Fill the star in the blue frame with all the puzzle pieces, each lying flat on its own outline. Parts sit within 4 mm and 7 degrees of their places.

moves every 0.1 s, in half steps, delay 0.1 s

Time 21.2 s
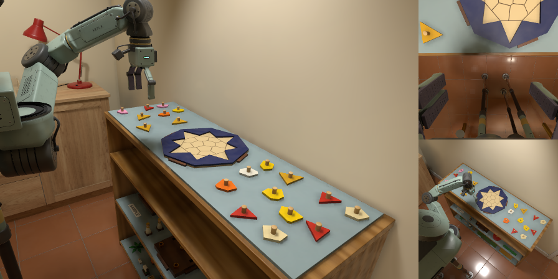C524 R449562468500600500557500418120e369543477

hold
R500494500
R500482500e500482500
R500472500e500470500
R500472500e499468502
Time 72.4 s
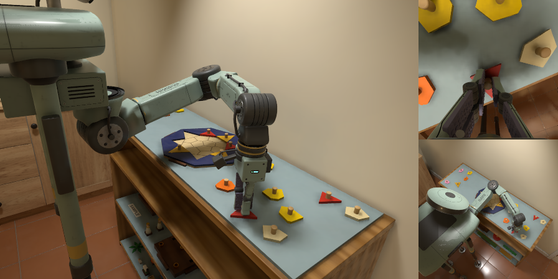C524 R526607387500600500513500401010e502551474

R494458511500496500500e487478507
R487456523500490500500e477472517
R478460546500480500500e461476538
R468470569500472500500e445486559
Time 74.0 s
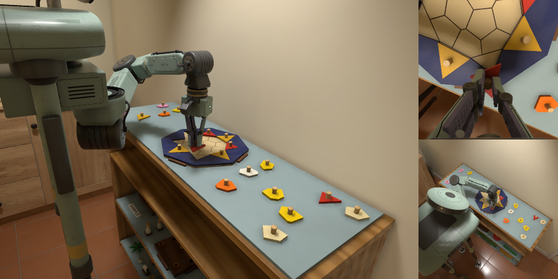C524 R494595454501600499590499456010e423552512

R450500602502456501500e382488463
R458500591502462501500e406482461
R469502567502472501500e437496474
R476508547500480500500e459508484
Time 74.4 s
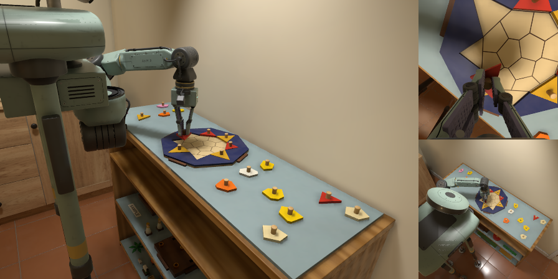C524 R482595477500600500599500490010e396551505

R487520530500486500500e478512493
R493528515
R498530506502498501500
R499528502
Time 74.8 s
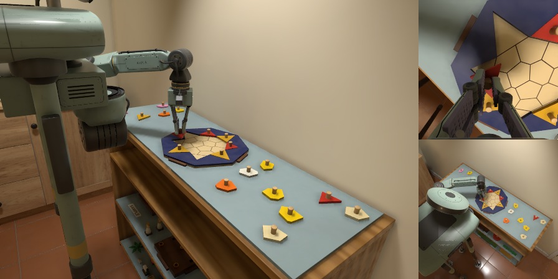C524 R478599486500600499600500504010e390553503

R500516500
hold
hold
hold
R500502500
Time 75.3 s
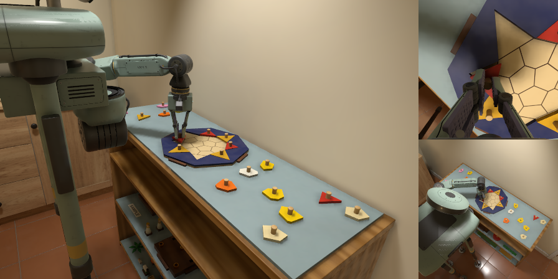C524 R478602486500600500600500504010e390555504

R500504500
R500506500
R498508499
R496510499
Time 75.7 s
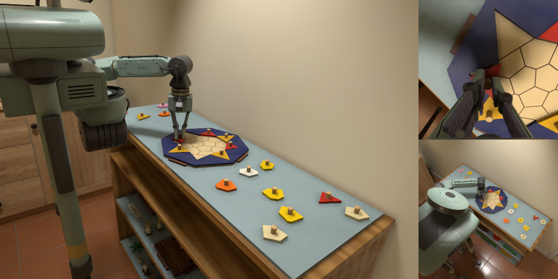C524 R478603486500600500600500504010e390555504

R493510502
R495508504
R497506500
hold
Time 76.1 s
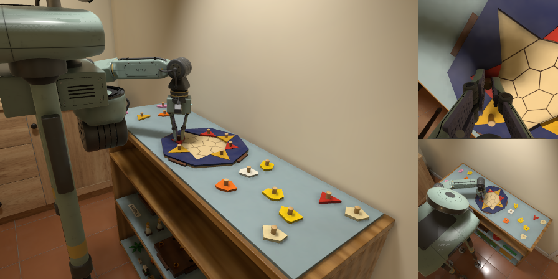C524 R476605487500600500600500504010e389557504

hold
R500502500500500500511
hold
hold
hold
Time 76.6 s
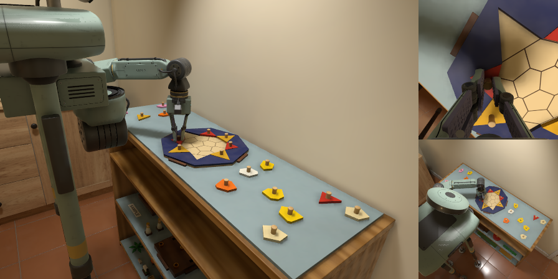C524 R476606486500600500600500504016e389557504

R500494500
R500480500
R498466503
R492458511
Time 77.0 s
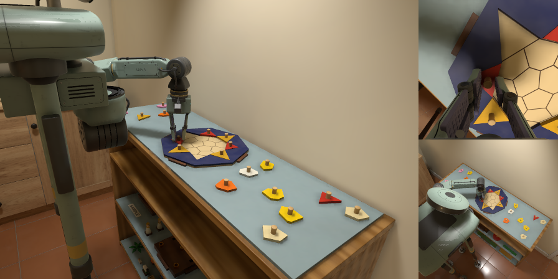C524 R476604486500600500600500504022e389556503

R483462522500500500504
R470470540e465484473
R456482557e448478460
R445490576e443494459
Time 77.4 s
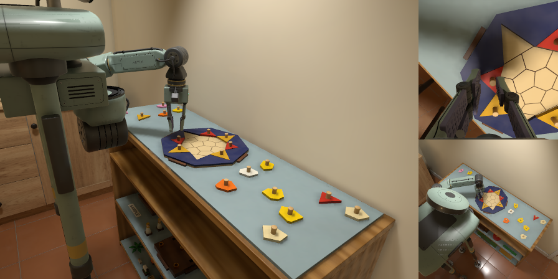C524 R473596491500600500600500504026e385554500

R436496587500498500500e444492455
R431502591e448492456
R430500592e460504467
R432502592e469508474
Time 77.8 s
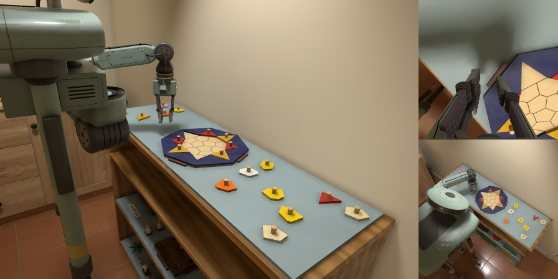C524 R460595509500600500600500504026e373552491

R432502592e476488472
R428500594502498501500e483486477
R431498591e490500490
R434502590e496510499
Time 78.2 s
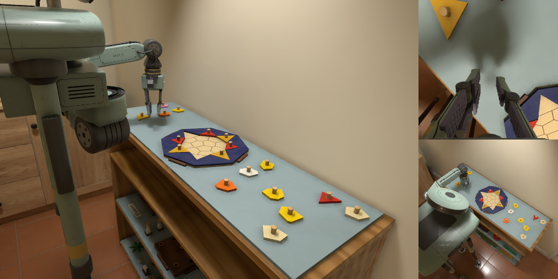C524 R445595529500600499600500505026e367551485

R436502590e502512507
R446500574e506510509
R460500555502498501500e506506509
R475504536e505502506
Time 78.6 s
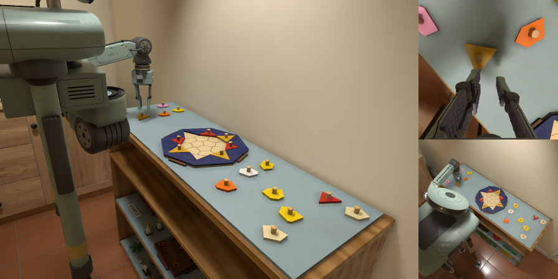C524 R432595545500600499600500505026e367554486

R486506522
R494502511
hold
hold
